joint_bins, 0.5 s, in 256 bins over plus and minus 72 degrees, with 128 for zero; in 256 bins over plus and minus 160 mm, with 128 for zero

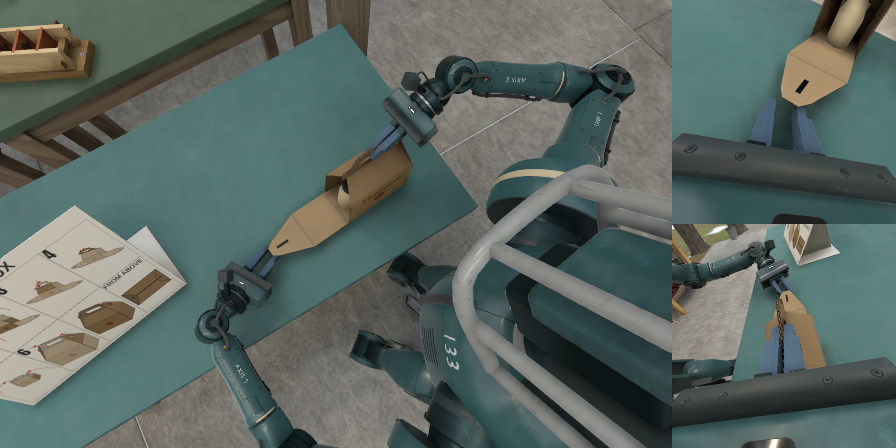R joints -40 71 42 132 -55 48 -49, 360 -232 193, 40 82 -41, 89 -45 -2, 3. L joints 39 28 -42 80 -75 68 -73, 495 37 24, -4 -91 -42, -100 5 0, 21. Torso joints 309. Base. Camera 261 83 833, 15 -22 -96, -89 -45 -4

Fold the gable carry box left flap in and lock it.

127 131 128 129 125 126 131 0 135 126 126 148 120 124 155 49 128 128 128 128
